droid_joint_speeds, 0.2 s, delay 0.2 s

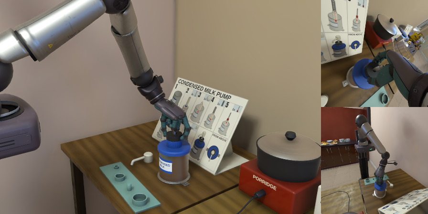R joints 11 62 31 90 90 -55 -52, 617 4 166, 0 1 -100, 56 -83 0, 48, tips 15 15 125, 23 78 125, 6 78 125, -10 41 57, -21 41 52. Torso joints 856. Base. Camera -54 -857 644, 55 77 -33, 81 -58 0

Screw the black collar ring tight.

[-0.16, 0.43, 0.02, -1.05, 0.87, -0.96, 0.79, 0.65, 0.000, 0.000, 0.000, 0.000, 0.000, 0.000, 0.000, 0.000, 0.000, 0.000, 0.000, 0.000, 0.000, 0.000, 0.000, 0.000, 0.000, 0.000, 0.00]
